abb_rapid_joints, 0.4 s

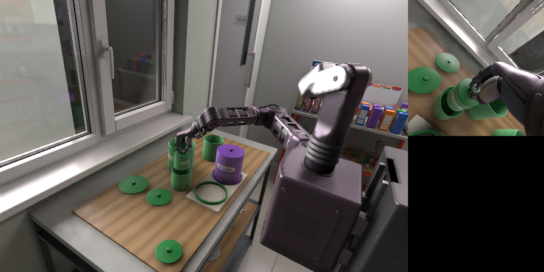R joints 93 59 -90 114 59 -66 57, 535 -191 185, 8 1 -100, 99 9 8, 8, tips 12 29 104, 20 50 105, 5 50 106, -8 36 47, -18 35 43. Torso joints 666. Base. Camera 53 504 667, 44 -79 -43, -85 -52 9
MoveAbsJ [93.3,58.8,-90.4,114.2,58.9,-65.9,57.1], vmax, fine, tool0;
g_MoveTo 8.3;
Set_thumb [11.9,29.1,104.1];
Set_index [19.7,49.7,105.5];
Set_middle [4.6,50.3,105.5];
Set_ring [-8.4,36.1,47.1];
Set_little [-18.3,35.0,43.1];
Set_torso [665.6];
Set_base [0.0,0.0,0.0];

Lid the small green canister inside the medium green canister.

MoveAbsJ [89.7,59.1,-91.4,114.8,54.7,-63.7,59.1], vmax, fine, tool0;
g_MoveTo 0.0;
Set_thumb [12.9,40.8,100.1];
Set_index [18.7,44.0,103.2];
Set_middle [4.9,44.9,103.0];
Set_ring [-8.5,35.8,46.8];
Set_little [-18.0,35.0,43.2];
Set_base [0.0,-0.1,0.0];
